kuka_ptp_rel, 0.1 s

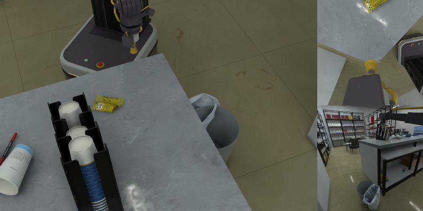R joints -40 104 216 285 0 -104 40, 777 613 1076, 0 0 -100, 0 -100 0, 40. Torso joints 528. Camera 1645 1106 2021, -57 -27 -78, -41 91 -2

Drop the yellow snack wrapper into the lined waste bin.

PTP_REL {A1 0.98, A2 -0.71, A3 3.3, A4 3.0, A5 -0.01, A6 0.73, A7 -0.98}
